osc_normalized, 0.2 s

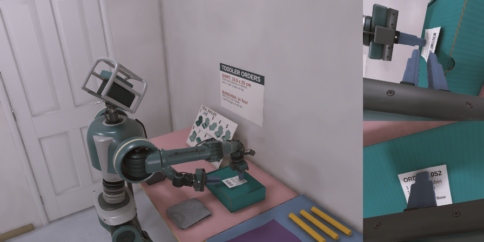R 616 -112 93, 19 0 -98, -1 -100 0, 0. L 483 -93 114, 93 -31 -17, -17 0 -98, 14. Base. Camera -196 -1232 1055, 37 84 -41, 90 -43 -8

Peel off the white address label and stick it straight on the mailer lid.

[0.000, 0.000, 0.000, 0.000, 0.000, 0.000, 1.00, -0.044, 0.011, 0.008, 0.000, 0.000, 0.000, 0.75, 0.000, 0.000, 0.000]
